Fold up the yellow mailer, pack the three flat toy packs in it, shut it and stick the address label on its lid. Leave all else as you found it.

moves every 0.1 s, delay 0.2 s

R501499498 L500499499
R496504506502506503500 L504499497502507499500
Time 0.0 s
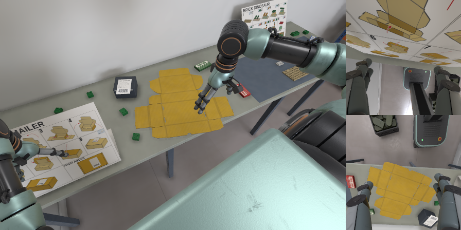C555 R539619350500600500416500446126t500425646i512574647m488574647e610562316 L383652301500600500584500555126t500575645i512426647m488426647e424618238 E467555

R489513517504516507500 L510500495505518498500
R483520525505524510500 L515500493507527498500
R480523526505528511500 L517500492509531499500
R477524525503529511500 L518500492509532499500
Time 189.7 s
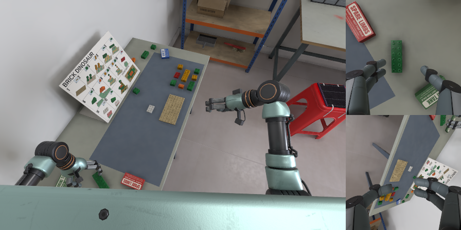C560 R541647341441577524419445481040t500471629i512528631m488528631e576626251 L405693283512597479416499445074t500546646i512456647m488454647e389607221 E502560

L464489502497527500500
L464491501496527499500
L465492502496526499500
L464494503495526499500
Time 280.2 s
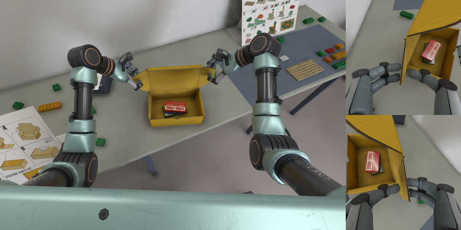C560 R538633376442576529513474596007t500486629i512510631m488511631e567612283 L466633368550579536544513411010t500516630i512489631m488489630e433620274 E502560

Rt500504500i500495500m500495500 Lt500496500i500505500m500505500
Rt500504500i500499500m500499500 Lt500495500m500504500
Rt500501499i500499499m500499499 Lt500498500
Rt500503497i500497497m500497497 Lt500499499i500501499m500501499
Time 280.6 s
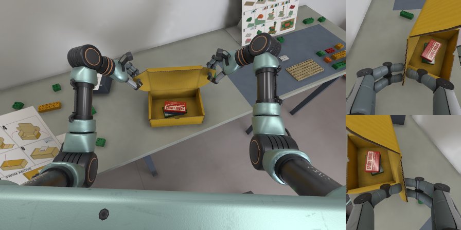C560 R538633376442576529513474596001t500489630i512507631m488508632e567612284 L466633368550579536544513411000t500511630i512494631m488494631e433620275 E502560

Rm500496497 Lt500498497i500503497m500503498
Rt500504498i500496498m500495498 Lt500497497
Rt500504498m500496499 Lt500496497i500504498m500504498
Lt500496498
hold
Lm500503499
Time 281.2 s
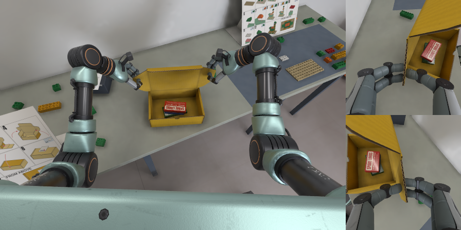C560 R538633376442576529513474596000t500489630i512507631m488507631e567612283 L466633368550579536544513411000t500511629i512495630m488495630e433620274 E502560

R500499498499501500500 L500499498499499500500
R500499494494508501500 L502499495495494497500
R499499490488515503500 L504499492491488494500
R497500487485519505500 L506499490490484491500
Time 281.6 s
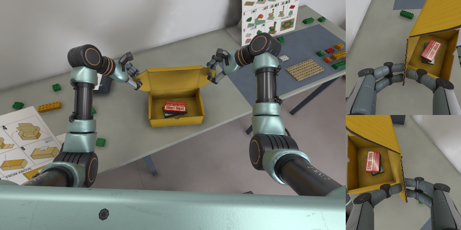C560 R538633375444578529521480596000t500489630i512506630m488507631e567612283 L466633367550579535549508413000t500511629i512495630m488495631e434620274 E502560

R496500486485520506500 L507500489490484490500
R494500485486519508500 L508500489491485489500
R492501486487519511500 L509500490493485488500
R491501486489519513500 L510501491495485486500
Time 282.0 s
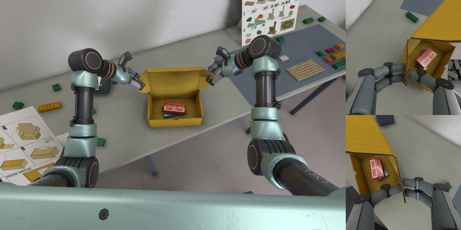C560 R537633370444578528547502588000t500490629i512505630m488507631e566615280 L469633363553577537567488427000t500512630i512494631m488495631e434622271 E502560

R490502487491518515500 L511502491497485485500
R488502487493518517500 L512502491499485485500
R487503489495518517500 L513503491500484486500
R487504490499521516500 L513504492503482488500
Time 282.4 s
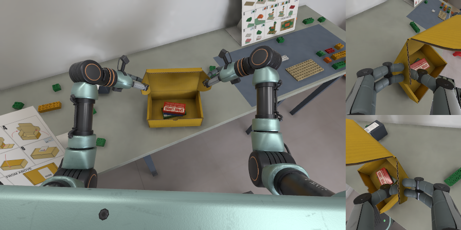C560 R533634365437569535566524571002t500488630i512507630m488508631e567620271 L472634361558567547578471444003t500513631i512493631m488494630e434625262 E502560

R486505491502523515500 L513504493505480490500
R486505491504521518500 L514505493507483487500
R486506492506515520500i500497500 L513505493509488483500
R491509490512508515500 L509509490515495488500t500491494i500506499m500503499
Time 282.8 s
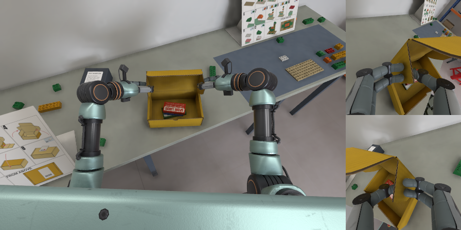C560 R528635362436553556577540551005t500486632i512507629m488508631e564626256 L477635359554552566584460463005t500515633i512492630m488494630e442629247 E502560

R495512487519502507500t500509494i500497501m500496499 L506512487520499496500
R497514486523500503500 L505514486523501501500
R498515488524499502500 L505515487524501503500
R499515490523500500500 L503514490523501504500t500490492i500506500m500502500
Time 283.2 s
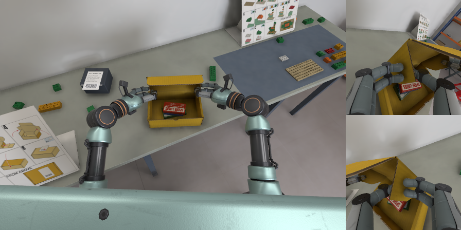C560 R527638358434532568575536556006t500485633i512508629m488507630e564629240 L478638355555532577582464456006t500516633i512491630m488494630e445629231 E502560

R499514492521500499500 L502512492520500504500
R498513493519500499500 L502511493519500504500
R500513493519500497500 L501512493519500507500
R503514494521500492500t500510493i500497502m500497501 L499512493520500511500
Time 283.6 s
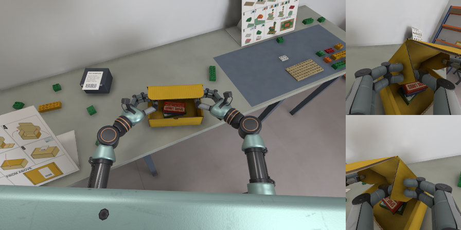C560 R528643354435508575575516564006t500485633i512509630m488508630e563629232 L478643351553508584584484448006t500515633i512491631m488494630e445627223 E502560

R505514494522500489500 L497513493520500514500
R504510496517501491500 L497510495515500511500
R501505498509500495500 L498505497508500506500
R499501499i500495499m500496499
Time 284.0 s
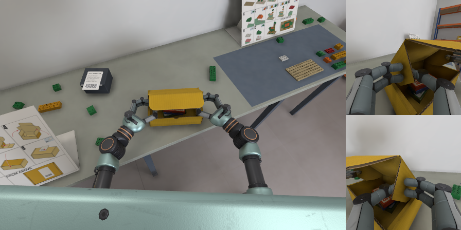C560 R530647352436497577577493564005t500487632i512509632m488508631e564629231 L477647348552497585585507448005t500514631i512491632m488493630e444627222 E502560

hold
Rt500507494i500495499m500497499 L502499500501501501500m500502501
Rt500504497i500498499m500498499 Lt500493495i500505499
Rt500499500i500500501m500500501 Lt500494496
Rt500498500i500502500m500502500
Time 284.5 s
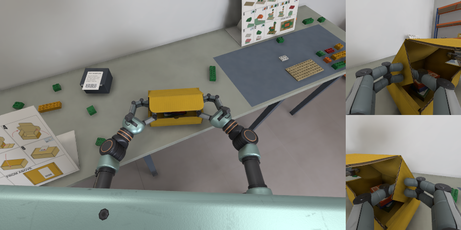C560 R530647352436496577577491564005t500487632i512509632m488508631e564629231 L476648348552496585585509448005t500514631i512491632m488493630e443627222 E502560

Rt500497500i500503500m500503500 Lt500495496
Rt500496499i500504500m500504500
Rt500493499i500509500m500510500 Lt500495497m500501501
Rt500487499i500516498m500519499
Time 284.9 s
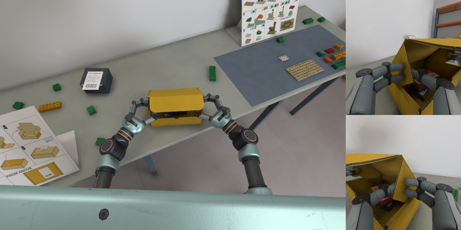C560 R530648352435497576576490564010t500484632i512512632m488510631e564629231 L477648348552496585585509448005t500514632i512491632m488493630e444627222 E502560

Rt500488498i500516498 Li500504498
Ri500510499m500511500
Rt500497499i500504500m500503500
hold
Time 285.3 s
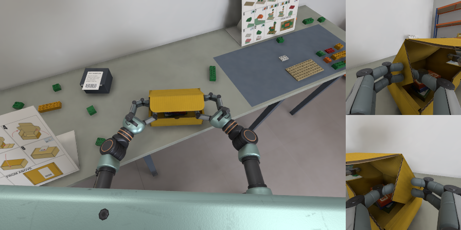C560 R530648352435497576576490564040t500471630i512528630m488528630e564629231 L477648348552496585585509448005t500515632i512492633m488494631e444627222 E502560

hold
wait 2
R500500494 Lt500495497
R500502487
R502503477
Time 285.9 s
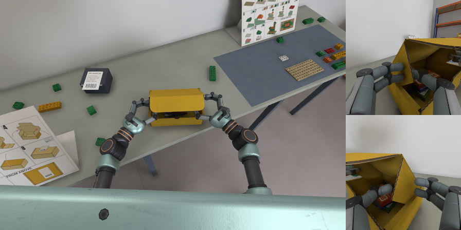C560 R530648352435497576576490564041t500470630i512528631m488528631e564629231 L477648348552496585585509448005t500515632i512492632m488494631e444627222 E502560

R505503468
R518501470
R536499480
R536498491
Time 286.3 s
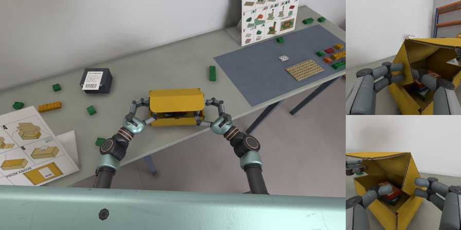C560 R533649341435497576576490564041t500470630i512528631m488528631e568627221 L477648349552496585585510448005t500515632i512492632m488494631e444627223 E502560

R519499497
hold
hold
R499498499
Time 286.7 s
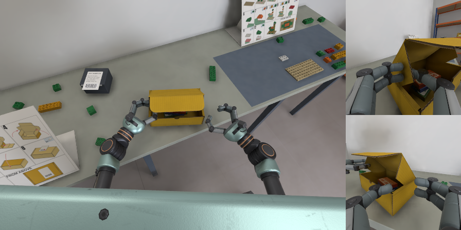C560 R542649339435497576576490564041t500470630i512528631m488528631e576626219 L477648349552496585585510448005t500515632i512492632m488494631e443627223 E502560

hold
hold
R497488501502495499500
R494469503506487498500
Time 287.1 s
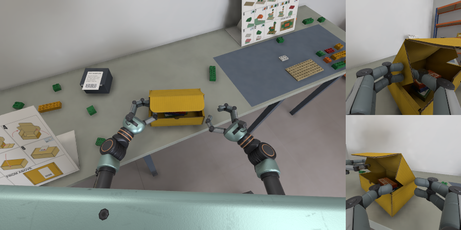C560 R542648339435496576576490564041t500470630i512528631m488528631e577626219 L477648349552496585585510448005t500515632i512492632m488494631e443627223 E502560

R489456505508480495500
R483454504507477493500
R478458502505476490500
R474462500503476487500
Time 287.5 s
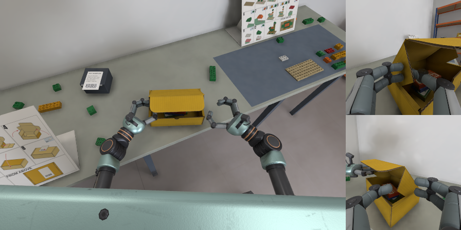C560 R538636340421495561561481577041t500470630i512528631m488528631e583625228 L477648349552496585585510448005t500515632i512492632m488494631e443627223 E502560

R471470500501477484500
R469478501499479481500
R467488503496482478500
R464497505494485476500
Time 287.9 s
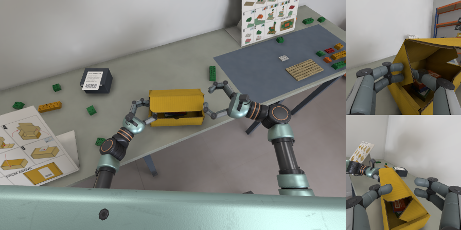C560 R525621340405514528523469592041t500470630i512528631m488528631e580626245 L477648348552496585585510448005t500514632i512492632m488494631e443627222 E502560

R463507507492490475500
R462516508491494475500
R471520506489496481500
R487519504486498490500
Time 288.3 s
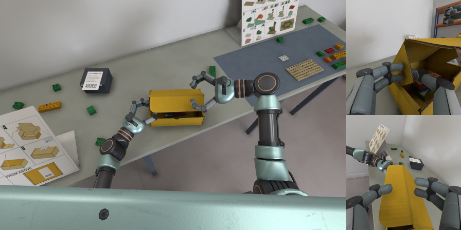C560 R510625343413547510499476597041t500470630i512528631m488528631e558624262 L477648348552496585585510448005t500515632i512492632m488494631e444627222 E502560

R498515502495500497500
R501510499512500500500
R501506497524500501500
R500505497527500501500
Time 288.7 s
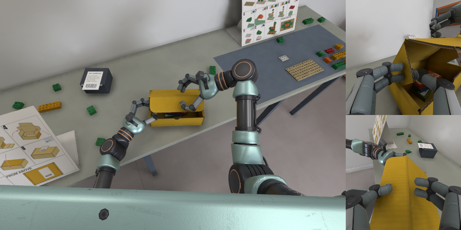C560 R507631344417555504495485599041t500470630i512528631m488528631e553623264 L477648348552496585585509448005t500514632i512492632m488494631e444627222 E502560

R500505499525501501500
R500506500524500502500
R501504500518500501500
R501503500
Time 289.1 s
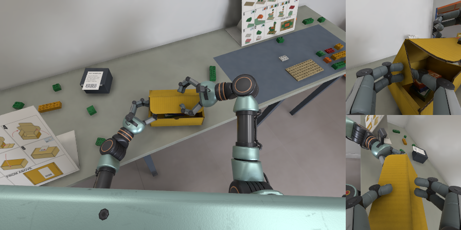C560 R507633344416547526496447585041t500471630i512528631m488528631e552627253 L477648348552496585585510448005t500514632i512492632m488493631e444627223 E502560

hold
hold
hold
R500500500
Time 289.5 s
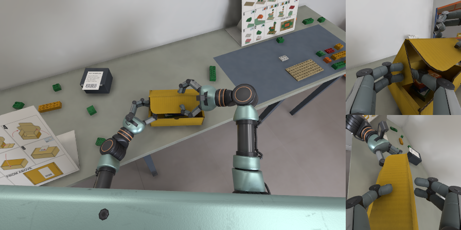C560 R507634344416545529496440580040t500471630i512528631m488528631e552627250 L477648349552496585585510448005t500514632i512492632m488493631e444627223 E502560

Rt500500499 Lt500498498i500502499
Lt500501500i500499500m500499500
Lt500502500i500498500m500498500
Lt500503500i500497500m500497500
Rt500500501 Lt500504500i500495500m500495500
Lt500507499i500490500m500489500
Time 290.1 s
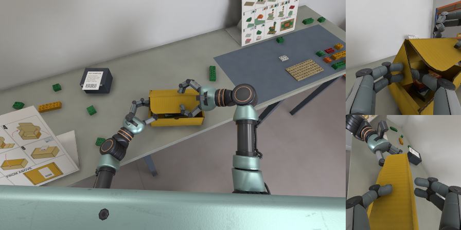C560 R507634344416545529496441580040t500471628i512528631m488528631e552627250 L477648348552496585585510448009t500517632i512490632m488492631e444627223 E502560

Lt500506498i500489499m500488500
Rt500500501 Lt500503498
Rt500500501 Li500496499
hold
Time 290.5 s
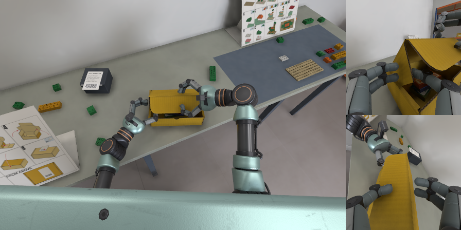C560 R507634344416545529496441580040t500471629i512528631m488528631e552627250 L477648348553496585585510448026t500523630i512480631m488480631e444627223 E502560

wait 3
Rt500499501
hold
hold
L501500495500501500500
L502502488500502500500
L501503477500502500500
Rt500499501 L499503468
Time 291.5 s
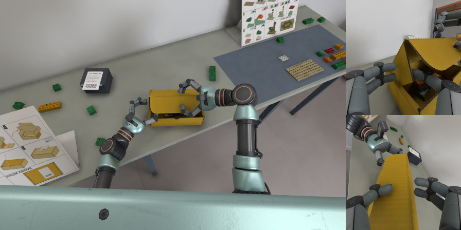C560 R507634344416545529496441580040t500471629i512528631m488528631e552627250 L477648346554496584584510447026t500523630i512479631m488479631e443627221 E502560

L486501469
L467499476
L464488497498506498500
L475474522495513493500
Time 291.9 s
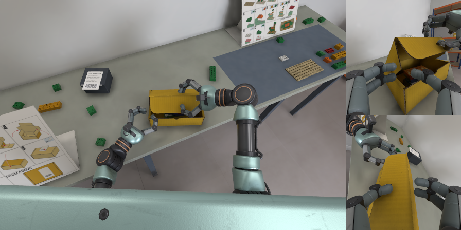C560 R507634344416545529496441580040t500471630i512528631m488528631e552627251 L471649335554496584584510446027t500523630i512479631m488479631e436624212 E502560

L490466540490518490500
L499469545485520490500
L504474544480521493500
L507481541477519495500
